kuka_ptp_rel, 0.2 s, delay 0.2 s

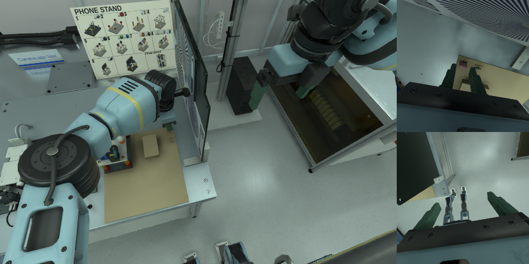R joints 109 39 -64 111 -75 115 -103, 393 -179 348, 0 0 -100, 0 -100 0, 110. L joints 97 6 -102 54 92 -76 -41, 580 56 55, 0 0 -100, -100 -2 0, 31. Torso joints 490. Base. Camera 195 80 655, 46 -18 -87, -30 -95 4

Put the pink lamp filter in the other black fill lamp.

R: PTP_REL {A1 0.02, A2 -0.04, A3 -0.01, A4 0.01, A5 0.01, A6 0.00, A7 0.05}
L: PTP_REL {A1 -0.78, A2 -0.42, A3 -0.28, A4 -0.63, A5 -0.63, A6 0.45, A7 -1.12}
